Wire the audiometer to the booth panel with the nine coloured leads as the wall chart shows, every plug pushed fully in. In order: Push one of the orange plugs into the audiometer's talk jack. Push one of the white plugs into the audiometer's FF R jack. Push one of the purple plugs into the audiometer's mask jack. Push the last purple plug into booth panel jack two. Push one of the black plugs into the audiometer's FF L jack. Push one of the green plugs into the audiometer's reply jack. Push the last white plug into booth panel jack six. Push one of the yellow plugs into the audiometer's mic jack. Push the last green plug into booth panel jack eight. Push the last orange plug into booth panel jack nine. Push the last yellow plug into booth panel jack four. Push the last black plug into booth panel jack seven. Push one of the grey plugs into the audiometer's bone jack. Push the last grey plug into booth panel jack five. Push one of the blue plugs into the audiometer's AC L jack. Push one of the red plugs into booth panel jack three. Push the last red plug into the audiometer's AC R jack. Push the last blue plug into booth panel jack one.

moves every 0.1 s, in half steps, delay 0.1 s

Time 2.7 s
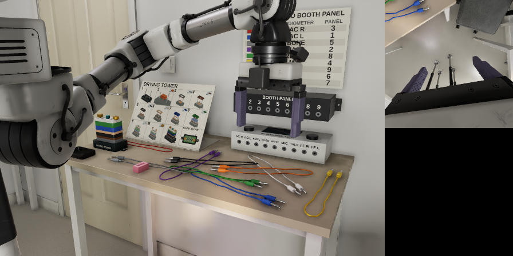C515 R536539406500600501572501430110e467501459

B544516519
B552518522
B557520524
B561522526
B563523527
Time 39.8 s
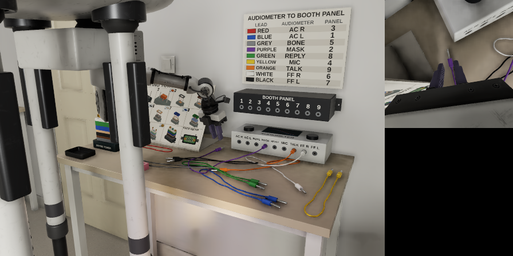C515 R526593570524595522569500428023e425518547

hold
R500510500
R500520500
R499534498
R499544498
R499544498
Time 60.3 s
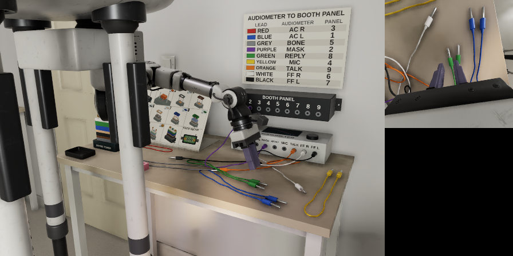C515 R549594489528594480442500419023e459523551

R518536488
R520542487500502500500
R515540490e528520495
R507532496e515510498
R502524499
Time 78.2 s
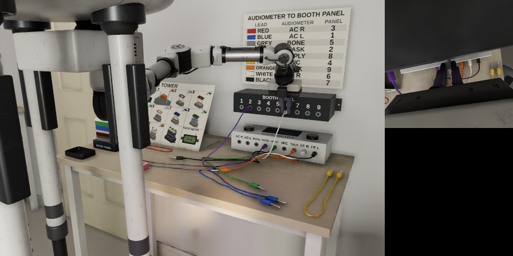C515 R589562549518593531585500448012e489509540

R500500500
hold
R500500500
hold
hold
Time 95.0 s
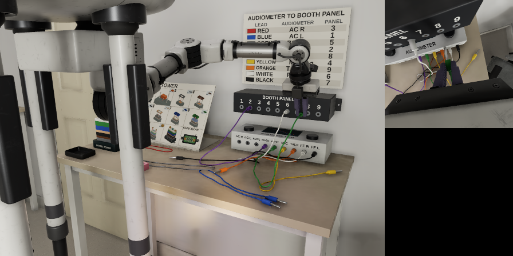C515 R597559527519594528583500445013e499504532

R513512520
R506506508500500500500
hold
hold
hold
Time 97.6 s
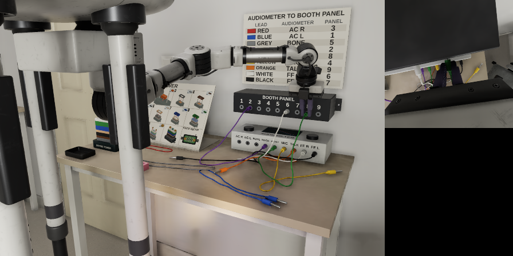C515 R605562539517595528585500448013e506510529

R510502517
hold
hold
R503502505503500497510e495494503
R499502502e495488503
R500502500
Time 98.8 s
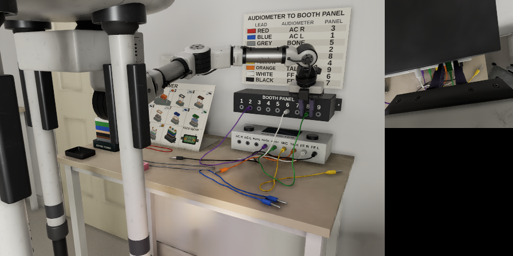C515 R606563540518594529585500447023e505509529

R494480490
R485470479500508500500
R474468466500518500500
R459474451500534500500
R448486440500548500500e439484535
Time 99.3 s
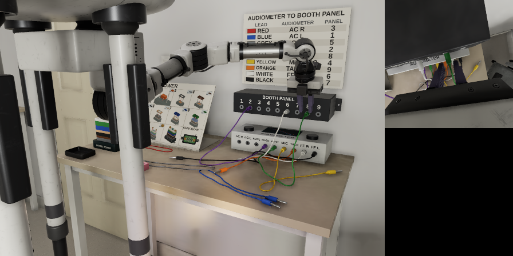C515 R603557536520594528582500442023e502506531

R437498443500560500500e424490541
R429506449500568500500e419502544
R424512460499576502500e413518546
R419518469499580502500e411530544
R416522473499582502500
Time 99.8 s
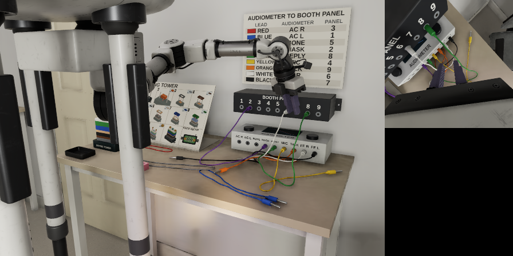C515 R586556521532594514538500408023e482505541

R414524474500582500500
R412530480500582500500e419558530
R413536484499582502500e425558523
R412540488499582502500e429562518
R413542491499582502500e439564512
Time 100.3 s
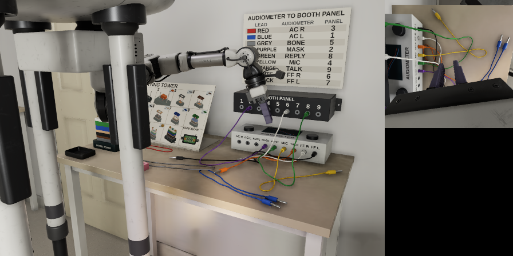C515 R563563515532594489466501406023e459518550

R419542494499582502500e450560507
R424542498499582502500e460552503
R429542501500582500500e471544500
R435542503500582500500e482542499
R439540504499582502500e490534499
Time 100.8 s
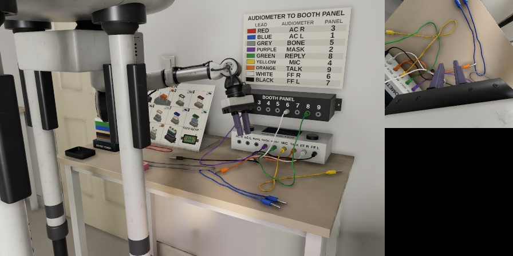C515 R542574513516594470411501455023e446533551

R443540505499582502500e501528498
R453538504500582500500e509524498
R466538503502582501500e521520500
R478536504502582501500e533506501
R489534503500580500500e539474502
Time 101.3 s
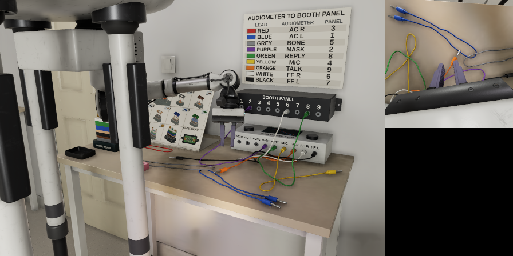C515 R528584514491594467404500529023e447541551

R493532504500574500500e539474500
R495528503502564501500e535476499
R498524501500544500500e523476500
R499518502500524500500e512474501
hold
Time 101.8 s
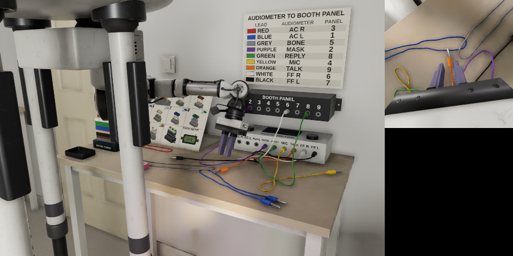C515 R526593515473594479439500580023e456534551

hold
hold
hold
hold
R500510500
R501520498
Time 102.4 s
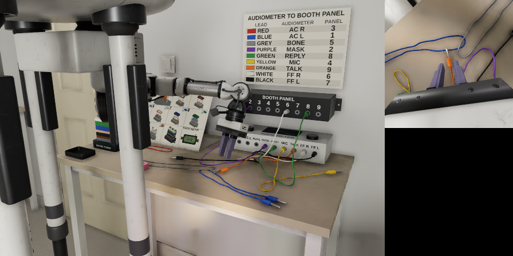C515 R526594515472594480441500581023e456533551

R499534498
R499542498
R498542499
R500534500e502514499
R500524500e500502500
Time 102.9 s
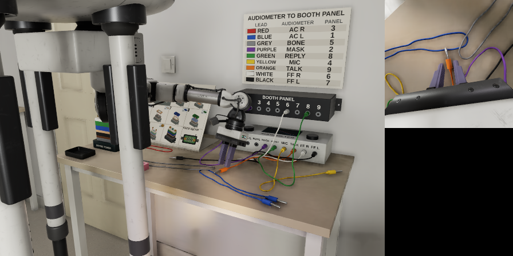C515 R526602514472594479441500581023e456539551

R500516500e500502500
R500508500
hold
R500500500501500498477
R500500500
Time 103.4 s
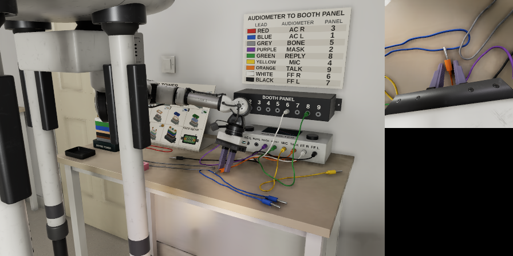C515 R526606514472594480441500581023e456539551

hold
hold
hold
hold
R500488500
R500474500499498502500
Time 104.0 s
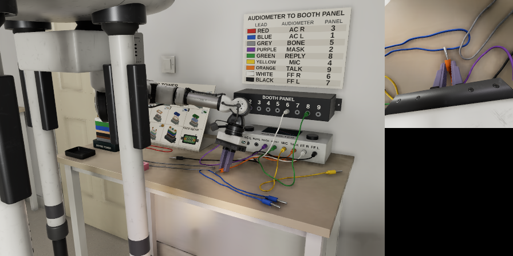C515 R526606514473594480441500581012e456539551

R500454500499488502500
R501440498500476500500
R503436497500456500500e474468503
R505438495500438500500e468470504
R514440495500428500500
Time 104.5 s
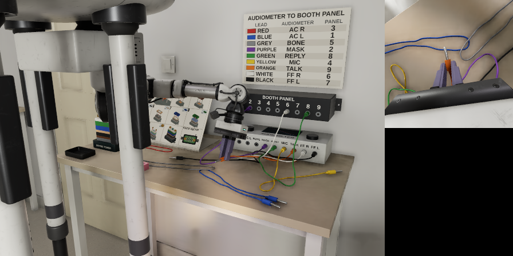C515 R526594514477594475427500569012e453534552

R526442497498424499500e473470499
R542446497498422499500
R559448498500422500500
R569450498500422500500e513464497
R573452497498422499500e516456496
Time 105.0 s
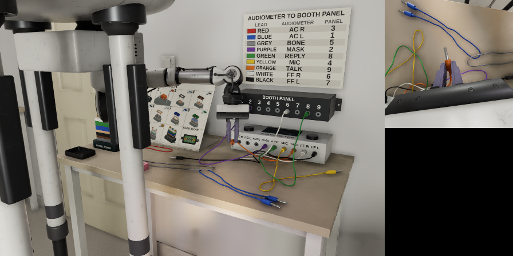C515 R535579513498594466400500506012e448527551

R575454498498422499500e522454494
R579456501500422500500e529452491
R585458501500422500500e539446488
R589458502501420498500e548446484
R591460502501420498500e554440478
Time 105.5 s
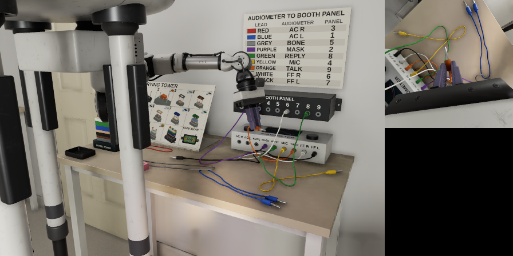C515 R556567514521594473421500438012e456514549

R592462505501422498500e562456478
R588466506498422499500e570474478
R583472506498422499500e572492480
R578478509500422500500e575498477
R574482510500420500500e578500472
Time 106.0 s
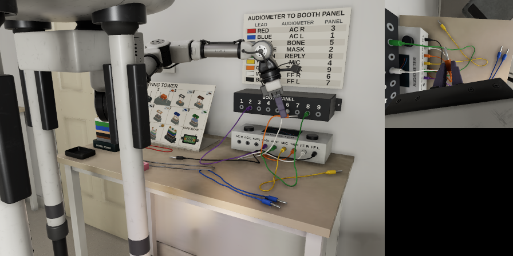C515 R580557515533594493482499402012e473504544

R570484511500420500500e579490464
R568488510500422500500e583502461
R559496510502422501500e583504456
R551506510502422501500e575500452
R542516514500428500500e565500454
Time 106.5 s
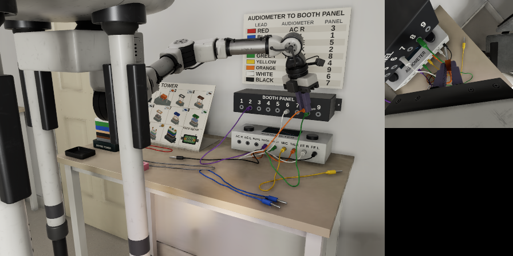C515 R598554518529594517551500414012e495504535

R535526518500440500500e554508461
R530532525500460500500
R525532530502478501500
R518526526
R510514517501498498500
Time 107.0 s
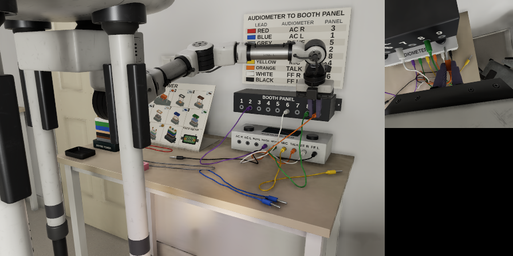C515 R607560524518594529584500446012e509507526

R504506507
hold
hold
R500500500
hold
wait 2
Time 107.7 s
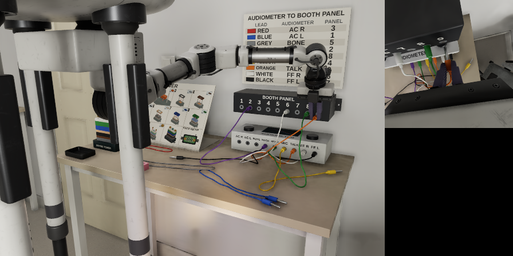C515 R609562526518594529585500447012e509509526

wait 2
R501498502
R504498507
R506498510
R506498510
R504498509
R504498509
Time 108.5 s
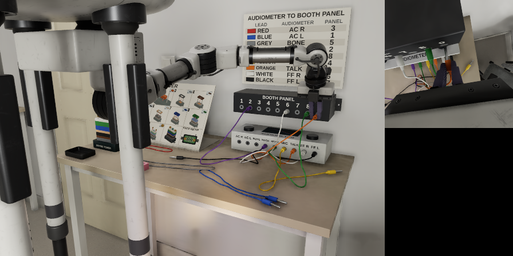C515 R610562528518594529585500447012e510509525

R506500510
R508500508
R508500510
R506500510
R506500510
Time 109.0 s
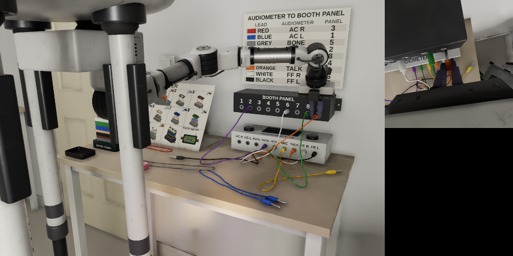C515 R611562531518594529585500447012e511510525

R508500510500500500500
R509500511
R509500513
R508500510
R509500513
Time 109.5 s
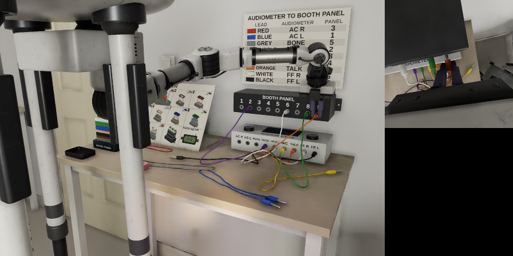C515 R612562532517594529585500447012e512511524

R510500515
R512500518
R513502520
R512500518
hold
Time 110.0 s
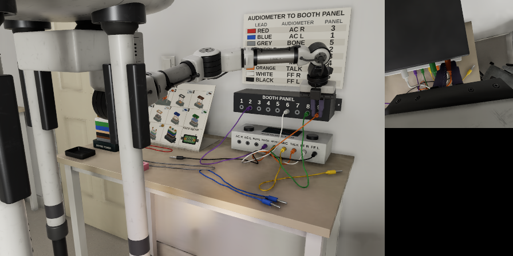C515 R613562534517594528585500447012e514512523

R506500510
hold
hold
R503500505501500498511e496492501
R500500500
R498502499
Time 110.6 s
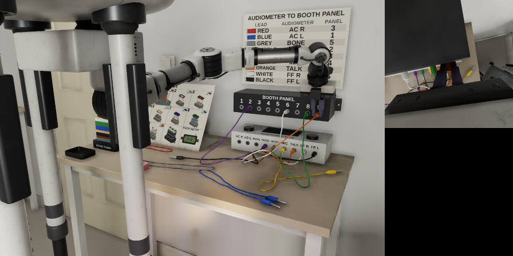C515 R614562535517594528585500447012e514512522

hold
R500500500
hold
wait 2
R497490495
R494480490
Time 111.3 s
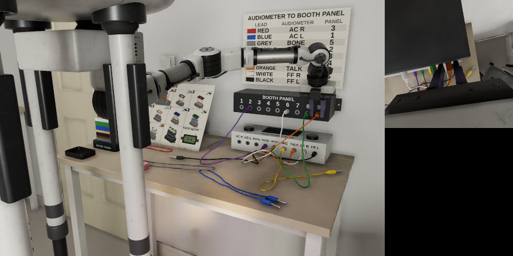C515 R614562535518594528585500447023e513511523

R491472479
R491468466500502500500
R493476448500512500500
R501490436500524500500e497486497
R513502431499544502500e501496496
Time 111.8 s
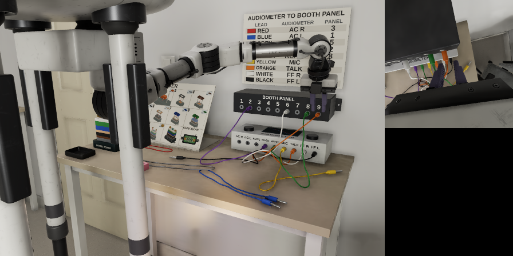C515 R612555527519594528583500444023e512508523

R524510430499560502500e507510498
R529524431499570502500e511522499
R533536434498570501500
R532558444498560499500
R531576457500546500500
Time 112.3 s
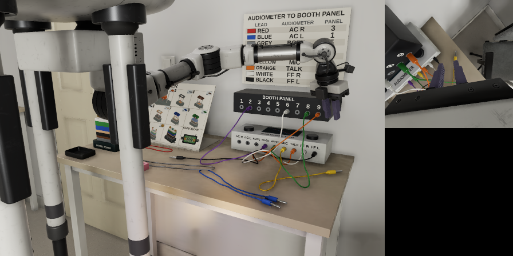C515 R618560509529595514543500410023e514511522

R520596474500530500500e515550498
R507606491500516500500e502548507
R489602509
R477588516501502498500
R477560516
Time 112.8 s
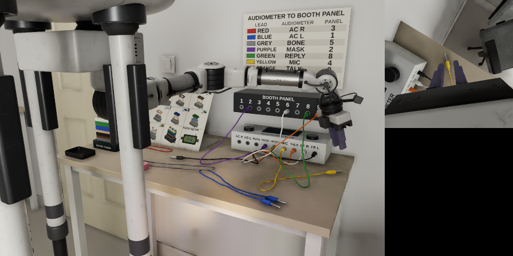C515 R622584504531595506519500402023e516524523

R485536510
R493514504
hold
R500500500
hold
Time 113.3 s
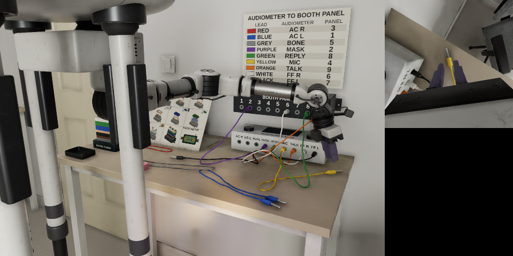C515 R618593506532594506519500402023e513529527

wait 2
R500508500
R500520500
R500534500e502514499
R499542502499500502500e503514497
R499542502
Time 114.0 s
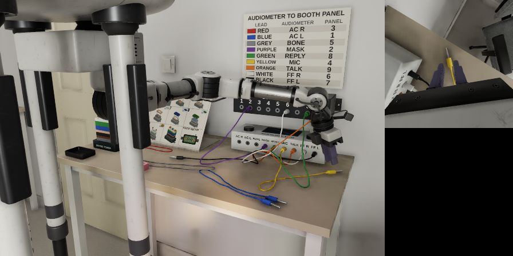C515 R618597506532595506519500402023e513531527

R500538500
R502526501
R500516500
hold
hold
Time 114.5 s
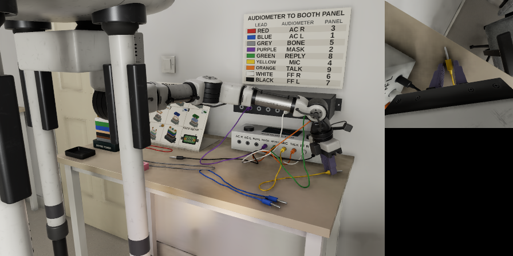C515 R618606506531595506519500402023e514535526

hold
R500500500500500500477
hold
hold
hold
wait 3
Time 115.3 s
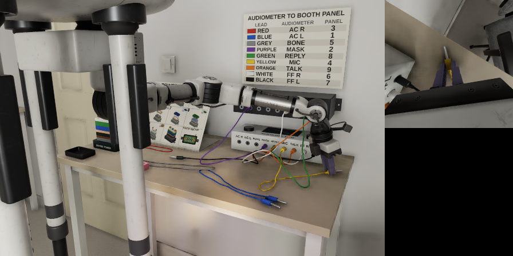C515 R618606506531595506519500402013e514535526

hold
R500488500
R501474498500498500500
R503454488500492500500
R505438474500482500500e512460487
R503422466500470500500e516444480
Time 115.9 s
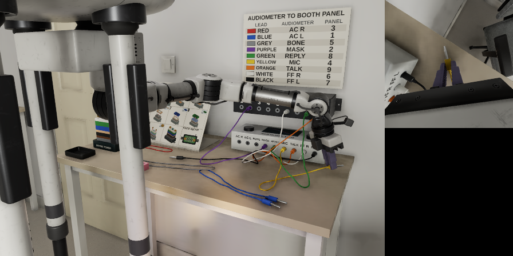C515 R618599505531595507523500403013e514533526

R495410465500460500500
R482396476500456500500
R469388491500454500500e491430493
R456392509500458500500e478428504
R444402524500464500500e464436517
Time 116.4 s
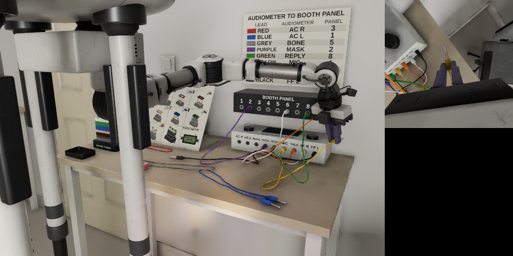C515 R614573499527594519557500418012e516517522

R429420541500470500500e445448535
R416436556500474500500e430454543
R411454569499478502500
R408470578499480502500e420500557
R412484588499484502500
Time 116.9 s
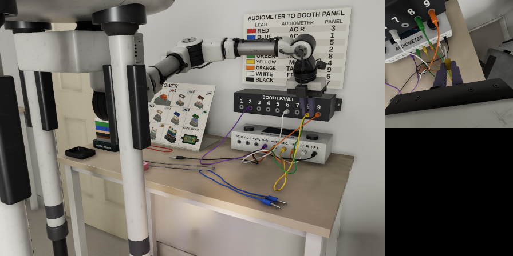C515 R593555512522594525576500435013e500503531

R414496594499486502500
R417504597499488502500
R423512599500488500500e411510538
R437518595500490500500e422508528
R451524588500494500500e438512520
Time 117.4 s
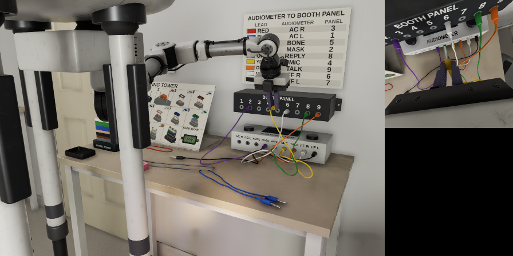C515 R572555536519594528583500445013e476506544

R475528570501496502500
R496530553
R508522531
R509512519
R506504508501500498500
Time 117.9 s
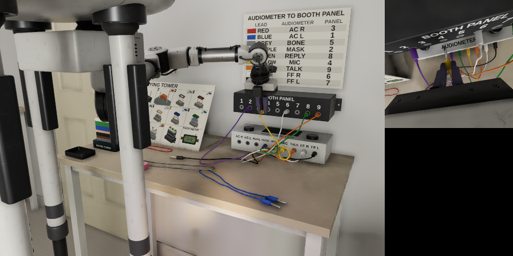C515 R568561551517594528585501447013e468510547

hold
hold
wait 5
R500500500498500501500
R500502500495498503500
R502502501
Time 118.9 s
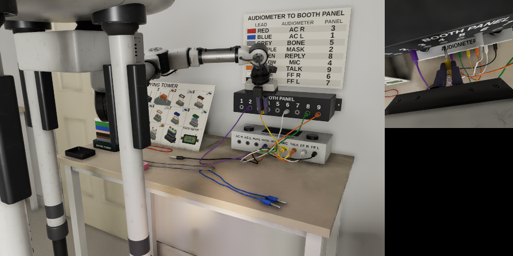C515 R568562551517594528585500447013e469511547

R505502505498500501500
R506500510
R505500512
R506500510
R508500510
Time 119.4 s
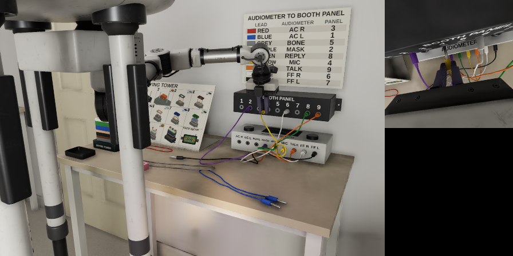C515 R569562553516595526585500447013e470512547

R508500510
R506500510
R506500510
R508500510
R507500512
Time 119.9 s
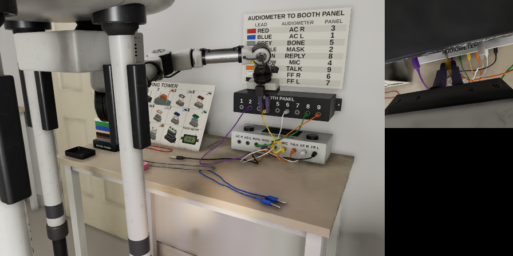C515 R571562555516595525585500447013e472513547

R509500513
R507500512
R509500513e505494497
R510502515
R512502518
